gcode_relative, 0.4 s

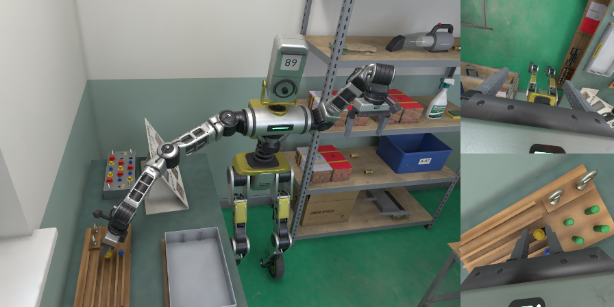R 380 -737 64, -12 -42 -90, -96 27 1, 32. L 437 160 546, 0 0 -100, 0 -100 0, 110. Base. Camera 1326 -537 1109, -80 21 -56, 21 97 7

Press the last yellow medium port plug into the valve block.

T1 G91 G1 X0.1 Y0.9 Z-3.8
